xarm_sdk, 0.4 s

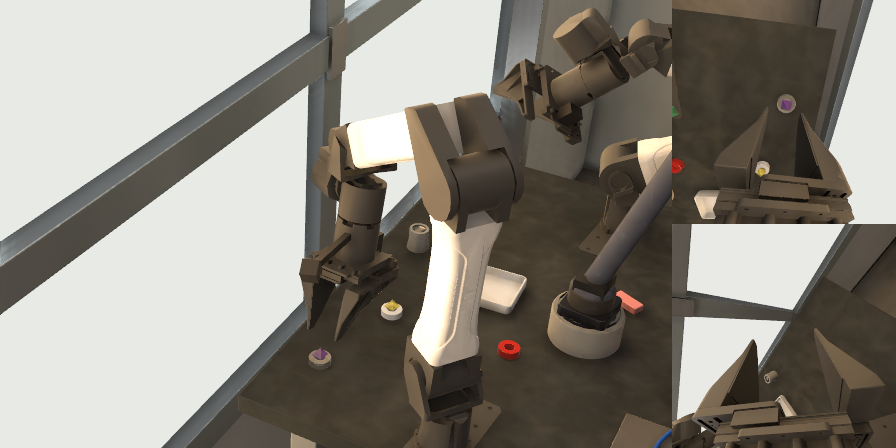R 271 -298 171, 73 6 -68, -46 -69 -56, 75. L 262 259 62, -1 20 -98, 100 -2 -1, 40. Camera -350 1220 955, 45 -71 -54, -83 -55 3
right.set_servo_cartesian([271.5, -298.3, 170.7, -140.6, -28.9, -55.2])
right.set_gripper_position(850)
left.set_servo_cartesian([262.0, 258.9, 62.2, -179.2, -11.7, 88.8])
left.set_gripper_position(452)

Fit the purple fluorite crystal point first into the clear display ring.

left.set_servo_cartesian([238.1, 262.1, 95.6, -177.5, 5.5, 89.6])
